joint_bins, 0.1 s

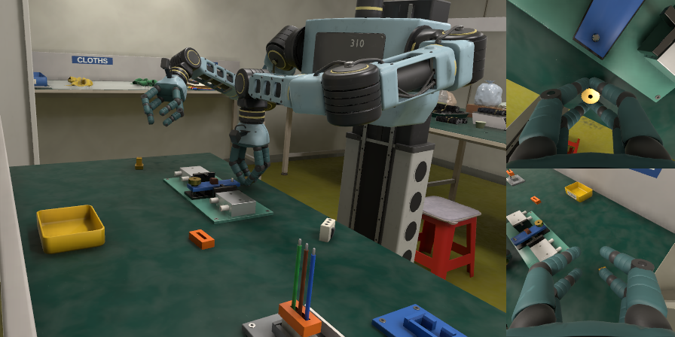R joints -39 44 49 131 92 -65 55, 405 -351 139, 65 47 -59, 59 -81 0, 25, tips 19 -21 131, 19 21 131, -19 21 131, -19 -21 131. L joints 75 -2 -94 99 -105 90 36, 295 -107 23, -1 1 -100, 40 -92 -1, 0, tips 19 4 131, 19 -8 131, -19 -6 132, -19 6 132. Torso joints 638. Base. Camera 934 649 319, -63 -73 -27, -77 64 6

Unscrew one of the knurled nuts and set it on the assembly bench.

128 128 128 128 128 128 128 58 128 128 128 128 128 128 128 128 128 128 128 128 128 128 128 127 128 128 128 0 128 128 128 128 128 128 128 128 128 128 128 128 128 128 128 128
